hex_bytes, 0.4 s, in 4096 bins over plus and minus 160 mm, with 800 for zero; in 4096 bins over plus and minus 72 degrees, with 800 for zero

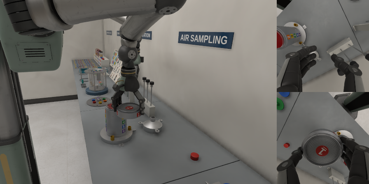R -36 316 709, 1 100 0, -90 1 44, 102, tips 0 -62 145, 23 53 147, 0 58 147, -23 53 147. L -21 266 1029, -1 100 -1, 33 1 94, 40, tips 0 32 145, 23 -26 146, 0 -26 146, -23 -26 146. Base. Camera 527, 1 32 95, 100 -2 0

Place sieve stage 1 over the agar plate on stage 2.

590BB877F8008008004EB80080080080080080080080C80180080080077FC707A47FB7FE528B3F8007F58018007E58088007EB8088007EC803800800800
